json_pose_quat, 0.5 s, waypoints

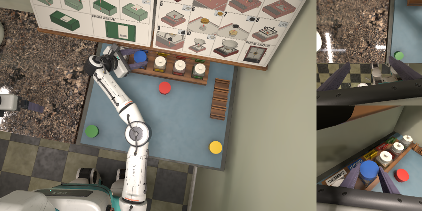R 704 -246 129, 39 -61 -69, -84 -54 0, 57. L 440 175 279, 0 0 -100, 0 -100 0, 128. Base. Camera 332 -328 1158, 15 0 -99, 2 -100 1
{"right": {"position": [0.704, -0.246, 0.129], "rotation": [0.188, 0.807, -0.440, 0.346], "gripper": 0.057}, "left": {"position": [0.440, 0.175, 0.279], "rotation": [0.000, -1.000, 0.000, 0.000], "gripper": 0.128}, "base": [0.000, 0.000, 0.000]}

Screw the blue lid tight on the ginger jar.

{"right": {"position": [0.703, -0.246, 0.128], "rotation": [0.191, 0.808, -0.439, 0.342], "gripper": 0.072}}
